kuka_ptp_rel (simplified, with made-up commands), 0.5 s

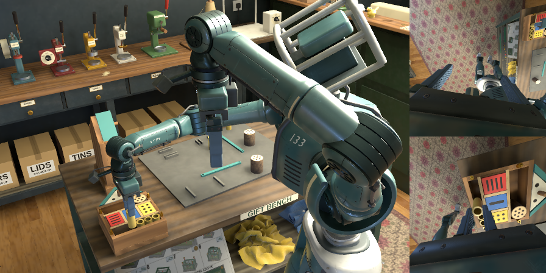R joints 75 21 -71 69 -109 97 21, 564 -127 135, 0 -1 -100, 40 -91 1, 22. L joints 163 41 -119 92 -38 112 -133, 327 228 535, 0 0 -100, 0 -100 0, 110. Torso joints 490. Base. Camera 370 937 935, -3 -88 -48, -100 7 -5

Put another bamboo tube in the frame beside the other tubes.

R: PTP_REL {A1 -2.79, A2 0.00, A3 -1.26, A4 -0.77, A5 -1.53, A6 -3.36, A7 -0.49}
R: GRIP(0.0)
